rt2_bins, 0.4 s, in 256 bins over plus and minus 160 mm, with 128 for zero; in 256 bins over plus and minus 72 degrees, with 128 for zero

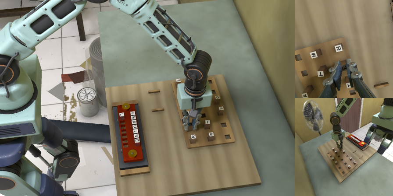R 572 -84 64, 1 0 -100, -100 0 -1, 14. Base. Camera 324 -823 1162, 9 62 -78, 99 -15 0

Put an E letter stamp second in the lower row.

0 128 128 143 128 128 128 255 128 128 128
